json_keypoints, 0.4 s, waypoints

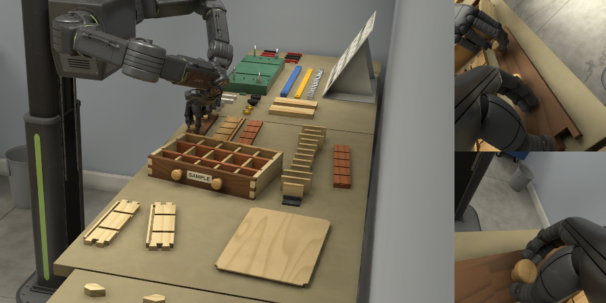R 381 -53 37, 0 -1 -100, -66 75 -1, 29, tips 13 18 105, 19 60 105, 5 60 106, -8 34 55, -18 32 50. L 379 121 26, 1 7 -100, 0 100 7, 38, tips 13 -13 105, 20 -64 106, 5 -65 105, -8 -34 55, -18 -32 50. Base. Camera 883 -1866 720, -20 91 -38, 97 23 4
{"right": {"points": [380.2, -51.8, 157.0, 396.7, -71.0, 37.2, 364.6, -34.2, 36.8], "thumb": [13.0, 18.3, 104.5], "index": [19.4, 59.7, 105.2], "middle": [5.3, 59.8, 105.5], "ring": [-8.0, 34.1, 55.2], "little": [-17.5, 32.5, 49.9]}, "left": {"points": [378.3, 112.7, 145.3, 379.0, 149.8, 27.5, 378.9, 91.5, 23.7], "thumb": [13.0, -13.3, 104.7], "index": [19.7, -64.1, 105.5], "middle": [4.9, -64.6, 105.4], "ring": [-8.2, -34.1, 55.4], "little": [-17.9, -32.4, 50.0]}, "base": [0.0, 0.0, 0.000]}

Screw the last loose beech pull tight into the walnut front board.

{"right": {"points": [381.0, -50.2, 158.5, 401.6, -61.8, 38.4, 358.9, -38.7, 38.6], "thumb": [12.9, 18.5, 104.5], "index": [19.4, 59.5, 105.2], "middle": [5.4, 59.8, 105.5], "ring": [-8.1, 34.2, 54.6], "little": [-17.3, 32.4, 49.9]}, "left": {"points": [378.6, 112.9, 138.6, 378.9, 154.0, 21.5, 378.8, 91.2, 16.4], "thumb": [12.9, -13.4, 104.7], "index": [21.8, -72.4, 105.6], "middle": [4.5, -65.1, 106.3], "ring": [-8.2, -34.1, 55.0], "little": [-17.7, -32.4, 50.0]}, "base": [0.1, 0.0, 0.000]}
